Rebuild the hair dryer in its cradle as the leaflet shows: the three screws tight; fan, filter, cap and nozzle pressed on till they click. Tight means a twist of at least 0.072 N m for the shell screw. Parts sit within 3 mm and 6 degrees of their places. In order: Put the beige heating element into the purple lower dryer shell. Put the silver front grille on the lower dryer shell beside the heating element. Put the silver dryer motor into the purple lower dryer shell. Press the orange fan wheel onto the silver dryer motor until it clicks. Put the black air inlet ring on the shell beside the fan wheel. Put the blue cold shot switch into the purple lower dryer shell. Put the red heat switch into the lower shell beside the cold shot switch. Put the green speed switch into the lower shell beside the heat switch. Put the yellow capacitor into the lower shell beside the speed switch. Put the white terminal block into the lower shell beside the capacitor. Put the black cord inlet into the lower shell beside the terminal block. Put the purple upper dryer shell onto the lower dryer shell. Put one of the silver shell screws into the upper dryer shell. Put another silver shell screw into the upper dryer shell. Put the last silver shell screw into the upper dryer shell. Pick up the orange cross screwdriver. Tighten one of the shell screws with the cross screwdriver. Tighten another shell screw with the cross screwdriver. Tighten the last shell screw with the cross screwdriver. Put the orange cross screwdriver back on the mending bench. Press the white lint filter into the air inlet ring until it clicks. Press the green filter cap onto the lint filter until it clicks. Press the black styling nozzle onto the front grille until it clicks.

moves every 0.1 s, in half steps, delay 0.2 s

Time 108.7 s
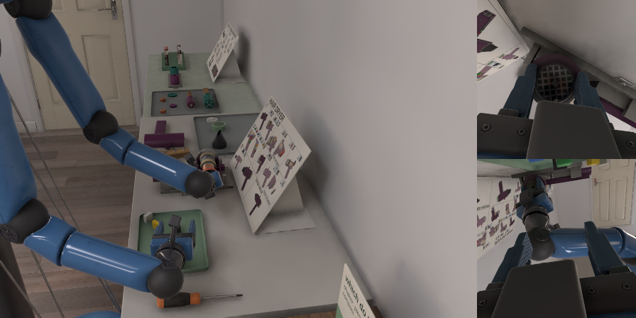C530 R463668469497517598400503496069e390633427 L480685545509553585407534489050e406624521

hold
hold
hold
hold
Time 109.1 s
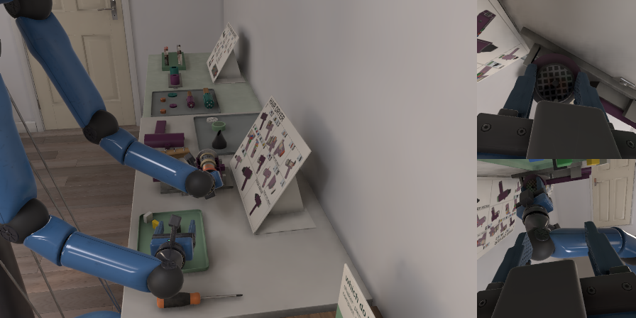C530 R463668469497517598400503496069e390633427 L480685545509553585407534489050e406624521

L500500500
hold
hold
hold
